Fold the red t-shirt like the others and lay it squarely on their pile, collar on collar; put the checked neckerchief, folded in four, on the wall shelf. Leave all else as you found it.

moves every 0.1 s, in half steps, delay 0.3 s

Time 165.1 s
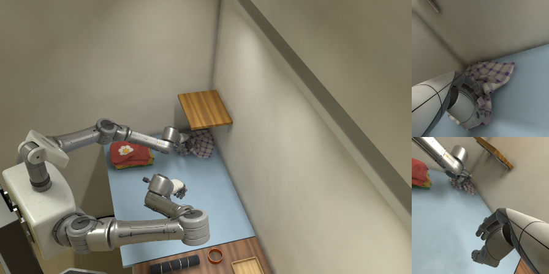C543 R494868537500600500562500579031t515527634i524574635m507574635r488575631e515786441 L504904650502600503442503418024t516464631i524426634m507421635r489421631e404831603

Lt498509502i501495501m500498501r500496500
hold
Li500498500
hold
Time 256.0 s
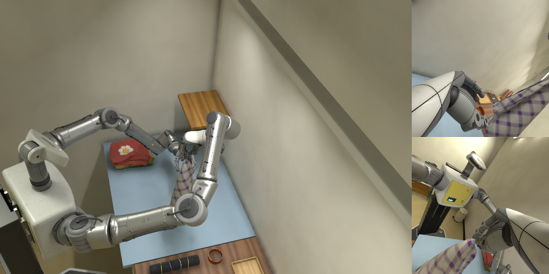C543 R507787525479598503404479517000t520557630i528562637m505549631r489551631e512773449 L505856571494509401400500506040t514477635i525421636m506421635r489421632e409810604

Rt501519489 L497496493500498500500i500501500r500501500
Rt501519489 L499494483500496500500
Rt501519489 L499494472500494500500t500498500i500502500m500501500r500501500
Rt501519489 L500494465500492500500i500501500
Rt501519489 L501494462500490500500m500499500r500502500
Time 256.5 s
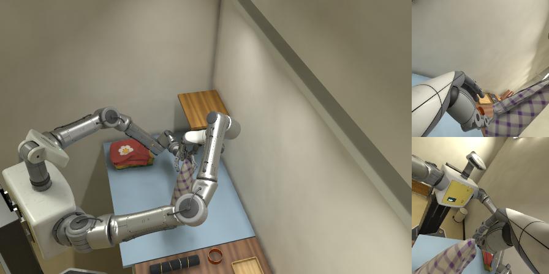C543 R507787525479598503404479517000t520557630i528562637m505549631r489551631e512773449 L506855569496508400400500504040t514477635i525422636m506421635r489421632e408809604

Rt501519489 L500492461498488501500t500499500i500501500m500502501
Rt501519489 L499494459497488499500t500498500i500502500m500503500r500502500
Rt501519489 L499496459499488498500t501494499i500503500m500501500
Rt501519489 L500496456500488500500t500498500i500502500m500502500r500501500
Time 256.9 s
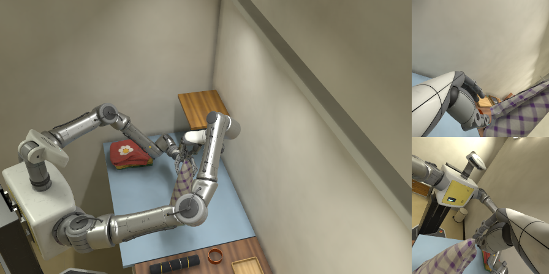C543 R507787525479598503404479517000t520557630i528562637m505549631r489551631e512773449 L507854561503508400400500497037t514476635i525423636m506422635r489423631e406806607

Rt501519489 L499496454500490500500
Rt501519489 L500498456500494500500
Rt501519489 L501500458
Rt501519489 L502500460
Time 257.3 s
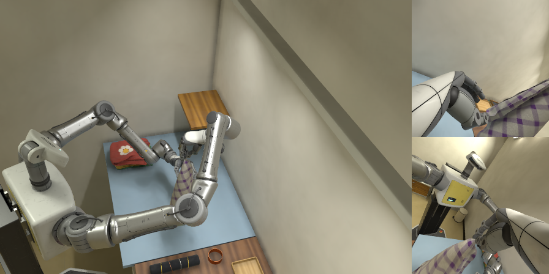C543 R507787525479598503404479517000t520557630i528562637m505549631r489551631e512773449 L508854552511507401401500489032t515473634i525426636m506425636r489424631e402807609

Rt501519489 L503500462
Rt501519489 L502500464
Rt501519489 L500500470
Rt501519489 L499500474
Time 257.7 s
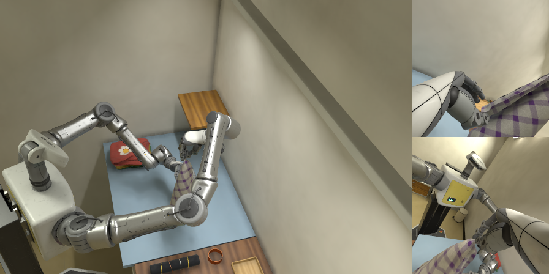C543 R507787525479598503404479517000t520557630i528562637m505549631r489551631e512773449 L509854545512507401401500488032t515473635i525426636m506425636r489424631e403809609

Rt501519489 L498500477
Rt501519489 L499500483
Rt501519489
Rt501519489 L497498499
